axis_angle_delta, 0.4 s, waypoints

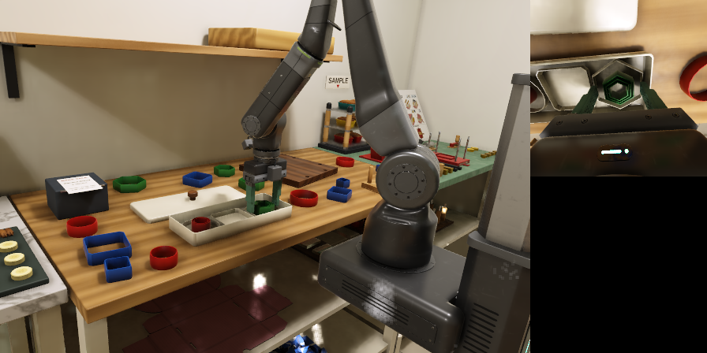R 401 86 890, 0 0 -100, 0 -100 0, 77. Base. Camera -310 741 1270, 70 -65 -30, -66 -75 6

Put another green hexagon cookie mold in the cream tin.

position: 0.7 -0.3 3.0; rotation: -0.63 0.69 -0.35 0.1
base: 0.0 0.0 0.0
